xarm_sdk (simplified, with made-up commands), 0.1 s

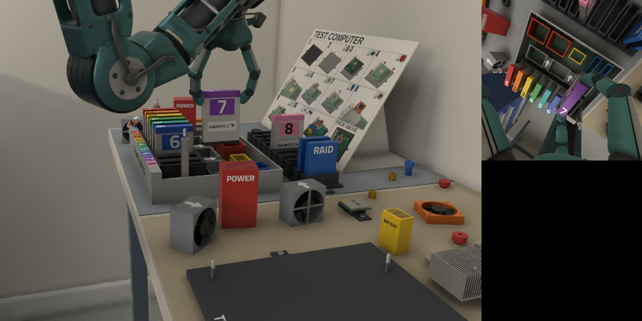R 319 269 172, -3 27 -96, 11 -96 -27, 123, tips 0 -116 131, 40 23 154, -41 24 154. Base. Camera 161 -608 331, 22 92 -32, 98 -22 3
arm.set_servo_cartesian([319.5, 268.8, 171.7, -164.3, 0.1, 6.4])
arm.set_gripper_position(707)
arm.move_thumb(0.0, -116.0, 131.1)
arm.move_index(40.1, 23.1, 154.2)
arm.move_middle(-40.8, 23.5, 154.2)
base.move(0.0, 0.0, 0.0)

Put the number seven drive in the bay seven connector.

arm.set_servo_cartesian([275.4, 250.9, 172.6, -164.6, 0.2, 6.6])
arm.set_gripper_position(621)
arm.move_thumb(0.0, -116.3, 131.7)
arm.move_index(21.2, 11.8, 150.2)
arm.move_middle(-21.8, 12.6, 150.5)
